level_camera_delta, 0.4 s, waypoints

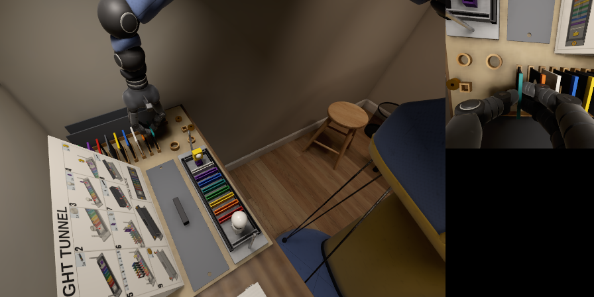R -264 548 537, -6 100 -3, -87 -6 -49, 0, tips 0 -12 176, 15 11 178, -15 11 178. Base. Camera 663, 1 78 62, 100 -1 0

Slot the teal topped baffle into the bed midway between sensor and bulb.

R500477500501499500499t500517491i500485494m500486494 B500500500
